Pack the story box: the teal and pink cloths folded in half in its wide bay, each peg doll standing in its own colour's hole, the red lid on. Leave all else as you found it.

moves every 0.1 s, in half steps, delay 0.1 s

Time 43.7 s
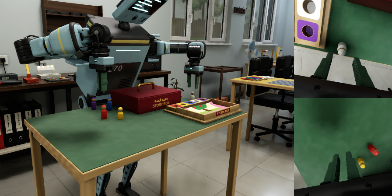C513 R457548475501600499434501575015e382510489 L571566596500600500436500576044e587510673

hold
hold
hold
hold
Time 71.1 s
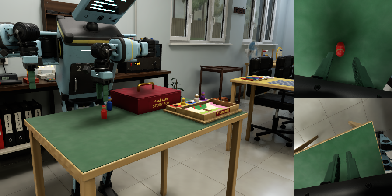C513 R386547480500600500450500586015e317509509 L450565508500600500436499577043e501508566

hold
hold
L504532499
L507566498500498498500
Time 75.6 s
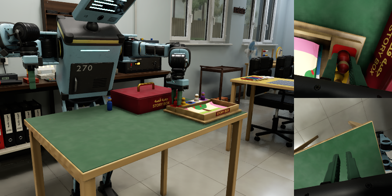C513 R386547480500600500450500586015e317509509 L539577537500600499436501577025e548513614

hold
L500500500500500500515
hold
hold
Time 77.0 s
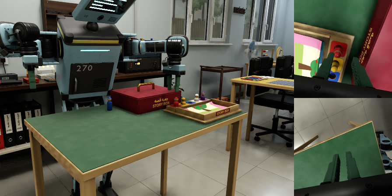C513 R386547480500600500450500586015e317509509 L532558537500600499436501576040e548505614

L396496505500502502503
L395500506
L395502508502500500500
L395500508
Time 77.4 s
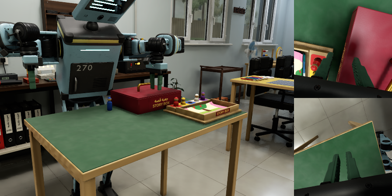C513 R386547480500600500450500586015e317509509 L510558539500600499436501577043e545504609

L395500506e473494452
L397500507e468492448
L397500507e462494445
L395500506e458494444
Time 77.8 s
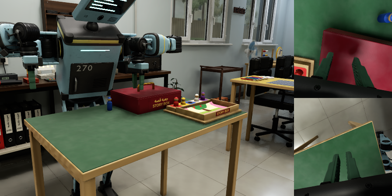C513 R386547480500600500450500586015e317509509 L487558541501600500436501577043e539503598

L395502508
L397504507
L402512506
L420524505
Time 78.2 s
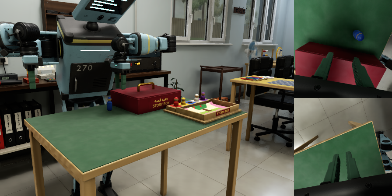C513 R386547480500600500450500586015e317509509 L465558542501600500436501577043e529502585

L443534504
L470524503
hold
hold
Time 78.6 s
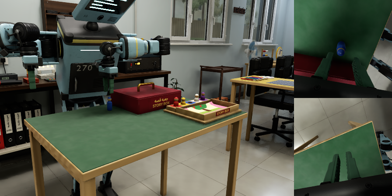C513 R386547480500600500450500586015e317509509 L452563543500600500436500577043e521506578

hold
hold
hold
L504522499e500506500
L507544498502500500500e502520500
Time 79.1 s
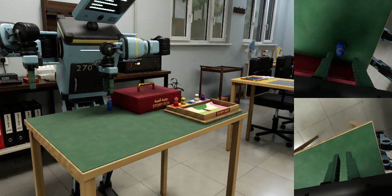C513 R386547480500600500450500586015e317509509 L452563543500600500436500577043e521506578

L507558498e502530500
L502560499
L500554498
L500542500
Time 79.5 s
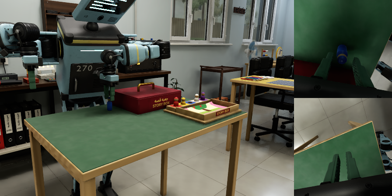C513 R386547480500600500450500586015e317509509 L453575543500600501436499577043e521511578

L500524500
hold
hold
L500500502500500500475
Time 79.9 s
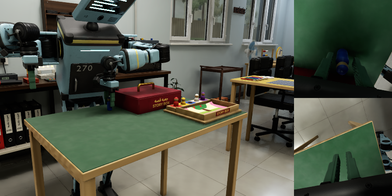C513 R386547480500600500450500586015e317509509 L453580542500600500436500577043e521515578

hold
hold
hold
hold
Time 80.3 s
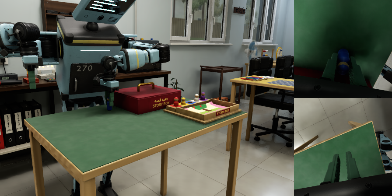C513 R386547480500600500450500586015e317509509 L453580543500600500436500577025e521515578

hold
L506466500500500500492
L516430502
L532408502e524444520
L546408505e533444531
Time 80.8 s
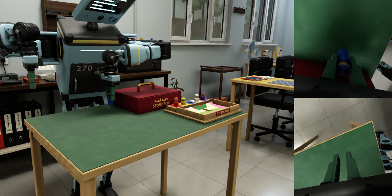C513 R386547480500600500450500586015e317509509 L455571543500600500436500577025e523511579

L562416507e543450544
L574432508
L590458510
L602486511500500500500
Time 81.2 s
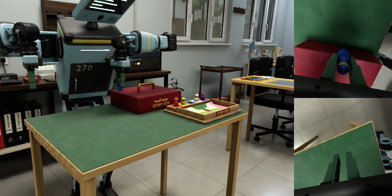C513 R386547480500600500450500586015e317509509 L469554544500600500436500577025e531500588

L608500513
L609502511
L609502511e540504572
L608500513e534500570
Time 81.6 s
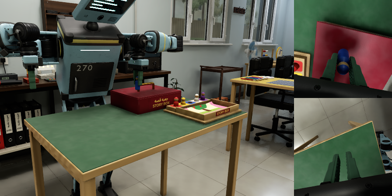C513 R386547480500600500450500586015e317509509 L493554547499600500436499577025e543502604

L608500513e528502567
L608500513e522506559
L609500511e519508556
L609500511e515506553
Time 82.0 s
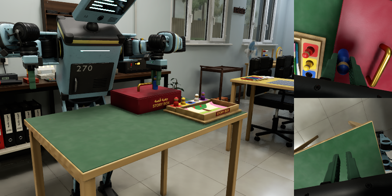C513 R386547480500600500450500586015e317509509 L516554550499600500436499577025e549503618

L608504513e511502546
L608510513
L606516512
L602522511
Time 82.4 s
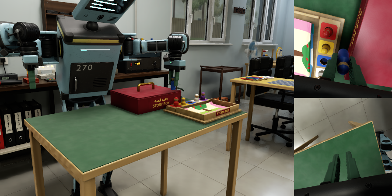C513 R386547480500600500450500586015e317508509 L539555552499600500436499577025e551504628

L588536510
L572548508
L552554507
L536550505
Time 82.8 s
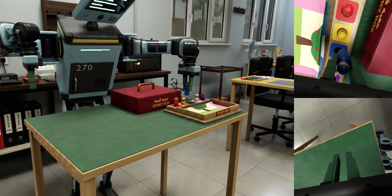C513 R386547480500600500450500586015e317509509 L556562554499600500436499577025e552508632

L518532502
L506512500
hold
hold
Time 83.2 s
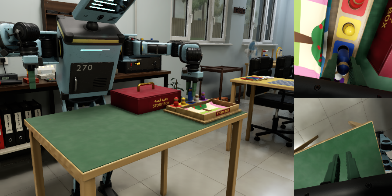C513 R386547480500600500450500586015e317509509 L561569555500600500436500577025e552511632

L498508500
L498518500e500500498
L500524500
L500526500
L500526500
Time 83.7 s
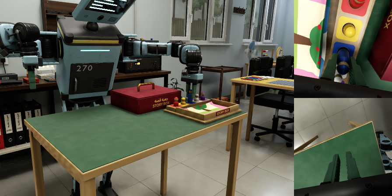C513 R386547480500600501450499586015e317509509 L561572555500600500436500577025e552511632

L500526500
L500516500
hold
hold
